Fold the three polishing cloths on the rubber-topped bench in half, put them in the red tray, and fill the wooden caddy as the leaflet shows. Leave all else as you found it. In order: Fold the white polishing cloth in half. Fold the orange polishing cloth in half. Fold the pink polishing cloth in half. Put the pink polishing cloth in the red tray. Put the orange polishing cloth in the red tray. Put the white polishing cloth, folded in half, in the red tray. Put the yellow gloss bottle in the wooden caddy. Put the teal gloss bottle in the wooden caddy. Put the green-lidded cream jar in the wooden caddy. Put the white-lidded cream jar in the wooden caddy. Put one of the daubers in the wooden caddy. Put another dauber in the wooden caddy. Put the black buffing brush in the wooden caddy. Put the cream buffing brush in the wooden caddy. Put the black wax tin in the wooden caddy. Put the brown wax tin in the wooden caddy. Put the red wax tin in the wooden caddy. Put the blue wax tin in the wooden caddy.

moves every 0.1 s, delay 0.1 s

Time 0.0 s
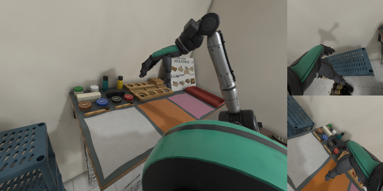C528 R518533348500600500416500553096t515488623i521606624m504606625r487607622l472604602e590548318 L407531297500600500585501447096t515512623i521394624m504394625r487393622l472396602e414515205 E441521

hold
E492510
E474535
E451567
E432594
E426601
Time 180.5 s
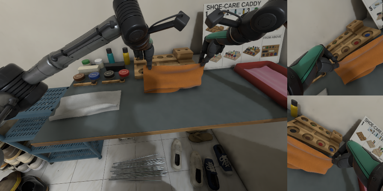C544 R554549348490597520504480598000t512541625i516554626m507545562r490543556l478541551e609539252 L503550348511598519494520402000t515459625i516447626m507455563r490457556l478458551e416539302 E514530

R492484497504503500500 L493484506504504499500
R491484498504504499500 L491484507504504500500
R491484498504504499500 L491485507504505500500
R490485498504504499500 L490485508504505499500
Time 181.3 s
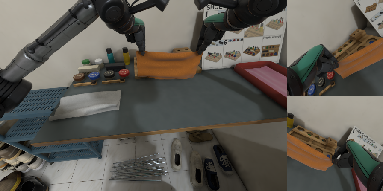C544 R547537346494595532513469594000t512541625i516554626m507545562r490543556l478541551e606535256 L496538354516595528484530406000t515460625i516447626m507455563r490457556l478458551e409537299 E514530

hold
hold
hold
hold
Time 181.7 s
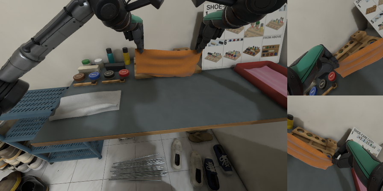C544 R547537346494595532513469594000t512541625i516554626m507545562r490543556l478541551e606535256 L496537354516595529483531407000t515460625i516447626m507455563r490457556l478458551e409537299 E514530

hold
hold
hold
hold
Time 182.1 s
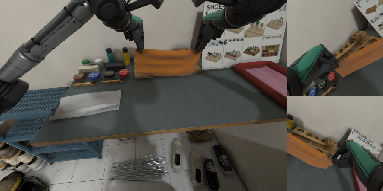C544 R547537346494595532513469594000t512541625i516554626m507545562r490543556l478541551e606535256 L496537354516595529483531407000t515460625i516447626m507455563r490457556l478458551e409537299 E514530

hold
hold
hold
hold
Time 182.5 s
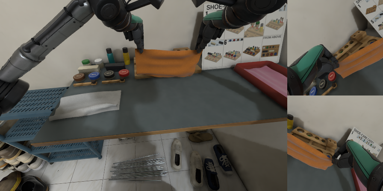C544 R547537346494595532513469594000t512541625i516554626m507545562r490543556l478541551e606535256 L496537354516595529483531407000t515460625i516447626m507455563r490457556l478458551e409537299 E514530

hold
hold
hold
hold
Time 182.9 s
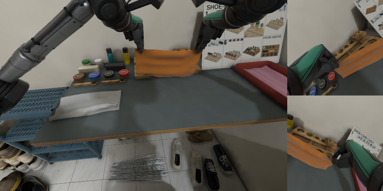C544 R547537346494595532513469594000t512541625i516554626m507545562r490543556l478541551e606535256 L496537354516595529483531407000t515460625i516447626m507455563r490457556l478458551e409537299 E514530

hold
B500500498
B501499490
B501498478
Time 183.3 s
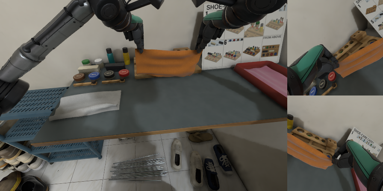C544 R547537346494595532513469594000t512541625i516554626m507545562r490543556l478541551e606535256 L496537354516595529483531407000t515460625i516447626m507455563r490457556l478458551e409537299 E514530

B502497466
B502496454
B503495444
B503494434
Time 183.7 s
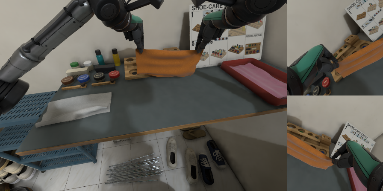C544 R547537346494595532513469594000t512541625i516554626m507545562r490543556l478541551e607535254 L496537354516595529483531407000t514460625i516447626m507455563r490457556l478458551e411537300 E514530

B504494427
B504493421
B504493417
B503492415
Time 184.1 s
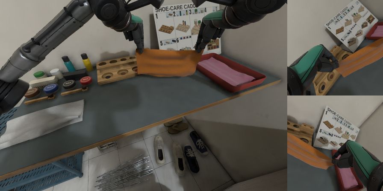C544 R547537346494595532513469594000t512541625i516554626m507545562r490543556l478541551e608535253 L496537354516595528483531406000t514460625i516447626m507455563r490457556l478458551e412537301 E514530

B504493415
B504493417
R500499499500501500500 B504493421
B503493427
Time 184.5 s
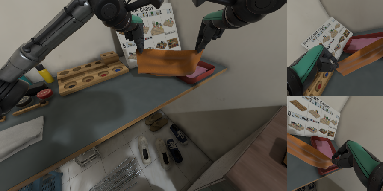C544 R547537346494595532513469594000t512541625i516553626m507545562r490543556l478541551e607535253 L496537354516595529483531406000t514460625i516447626m507455563r490457556l478458551e411537301 E514530

B503494434
B503495442
B502496453
L499500500 B502497464
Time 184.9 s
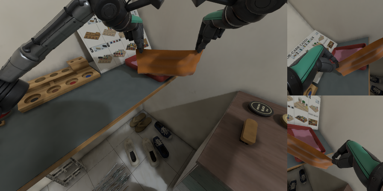C544 R547537346494595532514469594000t512541625i516553626m507545562r490543556l478541551e606535255 L496537354516595529483531407000t514460625i516447626m507455563r490457556l478458551e410537300 E514530

B501498476
hold
hold
hold
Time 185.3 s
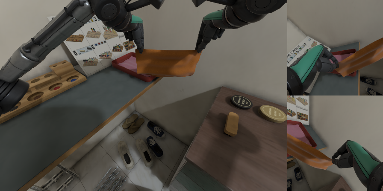C544 R547537346494595532514469594000t512541625i516553626m507545562r490543556l478541551e605535256 L496537354515595529483531407000t514460625i516447626m507455563r490457556l478458551e408537299 E514530

hold
hold
hold
hold
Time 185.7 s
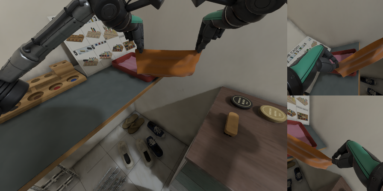C544 R547537346494595532514469594000t512541625i516553626m507545562r490543556l478541551e606535256 L496537354516595529483531407000t514460625i516447626m507455563r490457556l478458551e408537299 E514530

hold
hold
hold
hold
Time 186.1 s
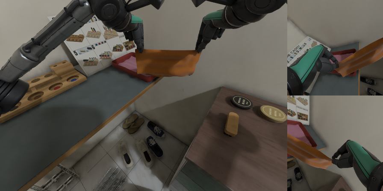C544 R547537346494595532514469594000t512541625i516553626m507545562r490543556l478541551e606535256 L496537354516595529483531407000t514460625i516447626m507455563r490457556l478458551e409537299 E514530

hold
hold
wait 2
R499500500
R496500501 L496500503
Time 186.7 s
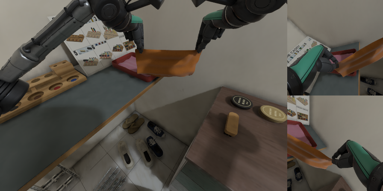C544 R547537346494595532514469594000t512541625i516553626m507545562r490543556l478541551e606535256 L496537354516595529483531407000t514460625i516447626m507455563r490457556l478458551e409537299 E514530

R492500502500501500500 L492500508500501500500
R486499504500502500500 L487499514500502500500
R481499506500502500500 L484499517500503500500
R479500507500502500500 L481500519501504499500
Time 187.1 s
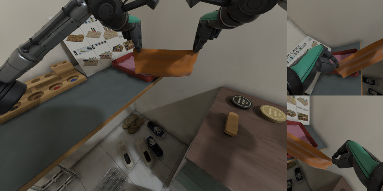C544 R543537348494595532515469594000t512541625i516553626m507545562r490543556l478541551e602534260 L492537358516595528481531407000t514460625i516447626m507455563r490457556l478458551e406538297 E514530

R478500507500502500500 L481500519501504499500
R478500507500503500500 L481500519501503500500
R478500507501503500500 L482499519501503500500
R479500507501503500500 L482500519501503500500
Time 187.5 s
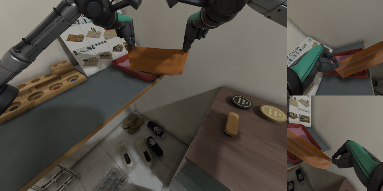C544 R534537351495595532519470593000t512541625i516553626m507545562r490543556l478541551e595533266 L485537366518594528477532408000t513460625i516447626m507455563r490457556l478458551e402539295 E514530

R478500507e482493512 L482499520500503499500
R477499508500502500500 L482499519500503499500
R477499508500502500500 L482499520501503500500
R477500507500503500500 L482500520501504500500
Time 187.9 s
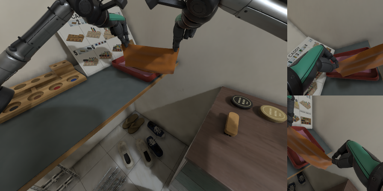C544 R525537354496595532522469593000t512541625i516553626m507545562r490543556l478541551e587531271 L478537374520594528473532409000t513460625i516447626m507455563r490457556l478458551e400539293 E514530

R477500507 L483500520501504500500
R476499508501503500500 L482500519501503500500e497497498
R476499508 L482499519501503500500
R476499508501503500500 L482499519501503499500
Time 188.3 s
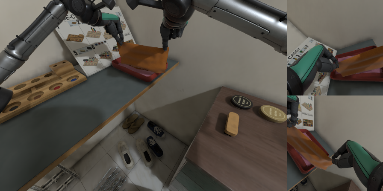C544 R516537357498595532525469592000t512541625i516553626m507545562r490543556l478541551e578529275 L471537382521594527468533411000t513460625i516447626m507455563r490457556l478458551e400538293 E514530

R476500508500503500500 L483499520501503499500
R476500508 L483500520500503500500
R475499508500502500500e473492506 L483500520500504500500
R475499508501503500500e473490504 L483500519501504500500
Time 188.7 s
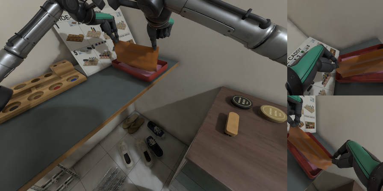C544 R506537361499595532528470591000t512541625i516553626m507545562r490543556l478541551e567527278 L464537390522594526464533413000t513460625i516447626m507455563r490457556l478458551e402539294 E514530

R475499508e473488503 L483499519501503500500
R479499507501502500500e478490501 L486499516501502500500
R485500505e484490500 L490500511501502500500
R493499503500501500500 L495500506
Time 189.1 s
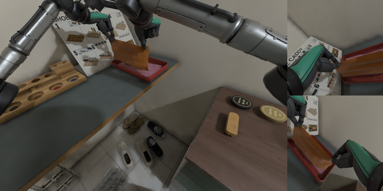C544 R497537364500595533531469590000t511541625i516553626m507545562r490543556l478541551e558523279 L458538397524594526460534415000t513460625i516447626m507455563r490457556l478458551e405538296 E514530

L498499502
hold
hold
hold
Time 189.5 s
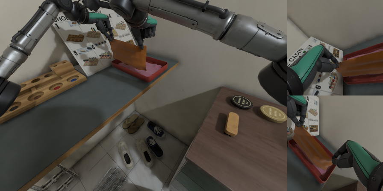C544 R496537365500595532531469590000t511541625i516553626m507545562r490543556l478541551e557522279 L457538398524593526459534415000t513460625i516447626m507455563r490457556l478458551e405538296 E514530

hold
hold
R501500499 L501499500
hold
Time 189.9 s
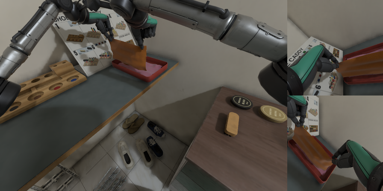C544 R496537365500595532531469590000t511541625i516553626m507545562r490543556l478541551e557522279 L457538398524593526460534415000t513460625i516447626m507455563r490457556l478458551e405538296 E514530

hold
R500499500 L500499500
R500499500
hold
hold
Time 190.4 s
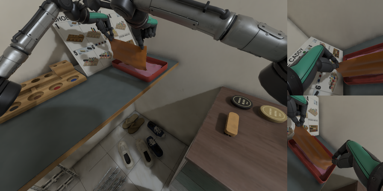C544 R496538365500595532531469590000t511541625i516553626m507545562r490543556l478541551e557522279 L458537399524593526460534415000t513460625i516447626m507455563r490457556l478458551e405538297 E514530

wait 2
R500503499 L500503500
R500507499e504500499 L501506500
R500511499e504497499 L502510501
R501512499e505498499 L503512501
R501513498e505502500 L503513502
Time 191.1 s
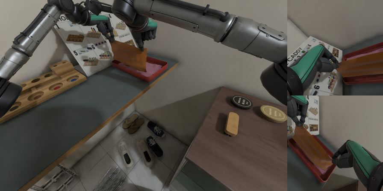C544 R496541364500595533531469590000t511541625i516553626m507545562r490543556l478541551e558522279 L458540399524594526460534415000t513460625i516447626m507455563r490457556l478458551e405539296 E514530

R501513499 L503513503
R501511501 L504512504
R502508502501500500500 L505510505501500499500
R504507503 L505510505
